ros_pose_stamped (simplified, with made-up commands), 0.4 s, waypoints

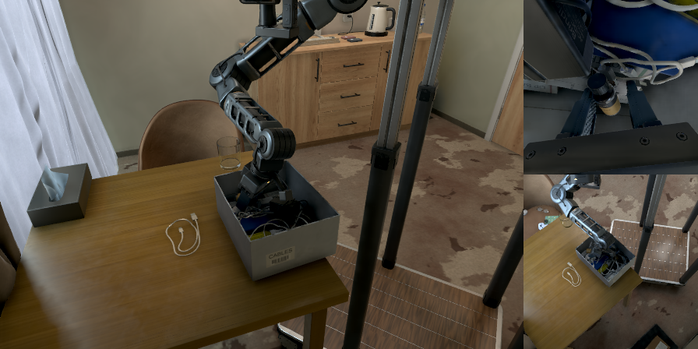R 389 395 54, 43 -3 -90, 8 100 0, 43. Camera -67 1030 621, 46 -72 -53, -85 -53 -3
pose: {position: {x: 0.3887, y: 0.3950, z: 0.0543}, orientation: {x: 0.039, y: 0.974, z: -0.009, w: 0.224}}
gripper: {position: 0.0429}

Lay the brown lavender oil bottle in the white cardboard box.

pose: {position: {x: 0.3665, y: 0.3991, z: 0.1372}, orientation: {x: 0.043, y: 0.995, z: -0.003, w: 0.091}}
